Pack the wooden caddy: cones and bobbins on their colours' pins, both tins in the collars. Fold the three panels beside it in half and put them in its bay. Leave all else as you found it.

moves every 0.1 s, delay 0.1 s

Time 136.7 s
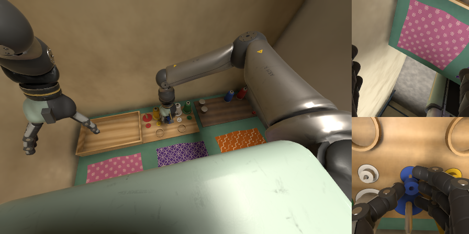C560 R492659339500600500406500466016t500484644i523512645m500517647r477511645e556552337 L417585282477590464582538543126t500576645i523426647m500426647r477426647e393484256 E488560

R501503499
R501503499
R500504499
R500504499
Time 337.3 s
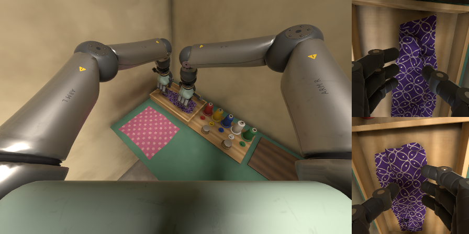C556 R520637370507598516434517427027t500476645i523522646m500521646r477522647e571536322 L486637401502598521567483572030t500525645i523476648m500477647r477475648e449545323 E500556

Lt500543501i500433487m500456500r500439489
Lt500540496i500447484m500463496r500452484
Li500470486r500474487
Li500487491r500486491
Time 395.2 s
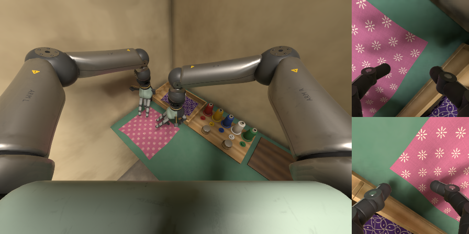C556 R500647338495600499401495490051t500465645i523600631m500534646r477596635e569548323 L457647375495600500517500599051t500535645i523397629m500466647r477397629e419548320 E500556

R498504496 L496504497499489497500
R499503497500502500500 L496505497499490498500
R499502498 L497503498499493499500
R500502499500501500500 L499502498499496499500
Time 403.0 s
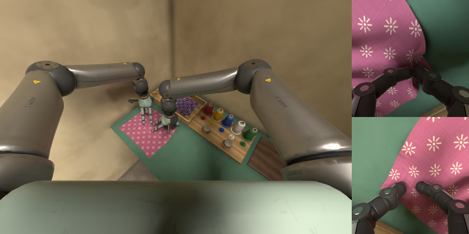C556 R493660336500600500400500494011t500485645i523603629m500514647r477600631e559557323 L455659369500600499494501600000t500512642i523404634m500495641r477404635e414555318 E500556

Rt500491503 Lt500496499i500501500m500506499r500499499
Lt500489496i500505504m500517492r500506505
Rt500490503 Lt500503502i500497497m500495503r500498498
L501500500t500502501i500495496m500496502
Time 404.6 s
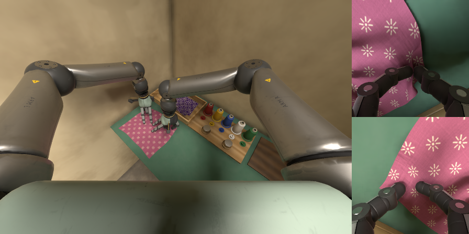C556 R493660336500600500400500494012t500484645i523603629m500514647r477600631e558557323 L455659369500600499494501600000t500512644i523410639m500496644r477411639e414555318 E500556

Rt500490503 Li500505503r500506503
Li500505502r500506503
Li500502501r500506503
R501500500 Li500502501
R503499500 Li500504502r500503502
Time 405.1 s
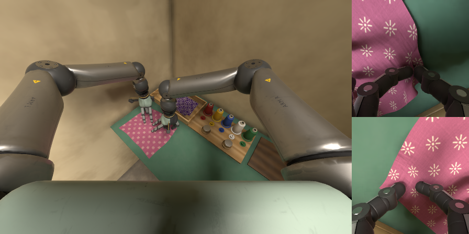C556 R493660336500600500400500494012t500484645i523603629m500514647r477600631e558557323 L455659369500600499494501600000t500512644i523418643m500496644r477419643e414555319 E500556

R505498500 Li500503501
R505495499t500496501
R502494499501499500500t500500499m500503500 Li500502501
R501496499500498500500t500501498m500506500
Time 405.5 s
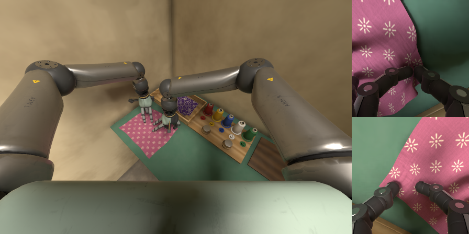C556 R494658336500600500400500494021t500476647i523603629m500514647r477600631e560556323 L455659368500600499494501600000t500512644i523421644m500496644r477422645e414555318 E500556

R501499498500496500500t500498498m500509500
R502500498500493500500t500494498m500511500
R503500498500490500500t500491499m500512500
R503499497500488500500t500489500m500512500
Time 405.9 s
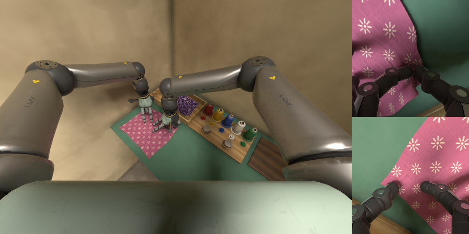C556 R495657336500600500401500488030t500475646i523603629m500523647r477600631e560555323 L455659368500600499494501600000t500513644i523422645m500496644r477422645e414555318 E500556

R503498497500487500500t500488500m500512500
R503498497500485500500t500488500m500512500
R503498496500484500500t500489500m500511500
R502498496500484501500
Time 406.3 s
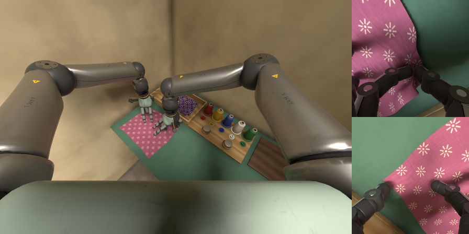C556 R496656335500600500405500468057t500462645i523603629m500537647r477600631e561553323 L455659368500600499494501600000t500513644i523422645m500496644r477422645e414555318 E500556

R502498496500484501500
R503498497500484500500
R503498497500484500500e500491500
R503499497500485500500
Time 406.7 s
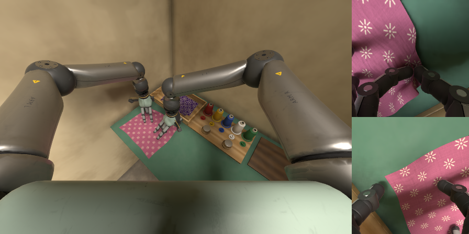C556 R497655334499600499416499446070t500456645i523603629m500544647r477600631e562550323 L455659368500600499494501600000t500513644i523422645m500496644r477422645e414555318 E500556

R503499497500487500500
R503499497500489500500
R502499498500491500500
R501500498500494500500
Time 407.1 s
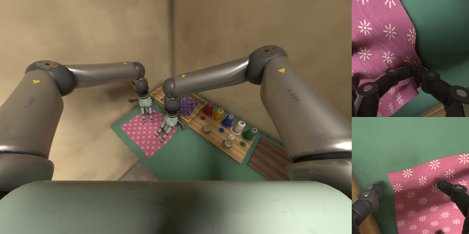C556 R498654333499600499429499430071t500455645i523603629m500544647r477600631e562548323 L455659368500600499494501600000t500513644i523422645m500497644r477422645e414555318 E500556

R501500498500496500500
Lm500516492
hold
hold
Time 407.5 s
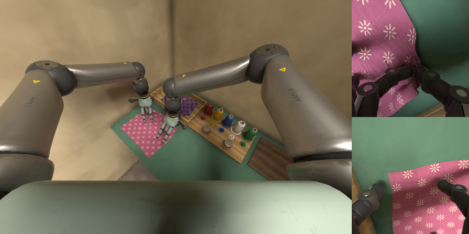C556 R498654333500600499434499425071t500455645i523603629m500544647r477600631e562547323 L455659368500600499494501600000t500513644i523422645m500497643r477422645e414555318 E500556

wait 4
Rr500502498
R500501499501499501500t500501500m500497500
R499501500501497501500t500508499i500498502m500488499r500501499
R499501500500494500500t500501500i500499500m500498500r500503497
R499501500500492500500m500502500r500503498
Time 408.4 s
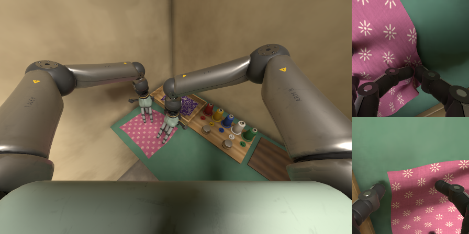C556 R498654333499600499436499423062t500458645i523602630m500538646r477599632e563547323 L455659368500600499494501600000t500513644i523422645m500497643r477422645e414555318 E500556

R499501501500489500500i500501499
R498502502500486500500i500502498r500503497
R498502502501484500500
R498502501501484500500i500504496
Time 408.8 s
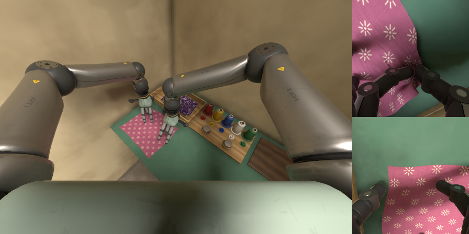C556 R497654334499600499451499413067t500457645i523599632m500542647r477602630e561546323 L455659368500600499494501600000t500513644i523422645m500497643r477422645e414555318 E500556

R497502501500484500500i500503497e493493500
R497503501500483500500i500503498
R498503501501483500500
R498504501501483500500i500504496
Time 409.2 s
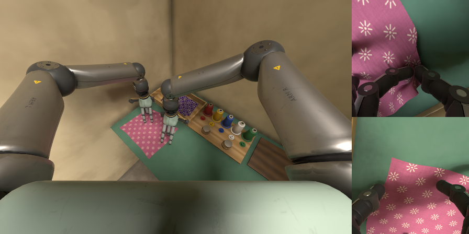C556 R496656335499600499475499403067t500457645i523600632m500542647r477603629e558545323 L455660368500600499494501600000t500513644i523422645m500497643r477422645e414555318 E500556

R497505503500484500500i500502498
R496506503500485500500
R497506502500487500500
R498506502500490500500
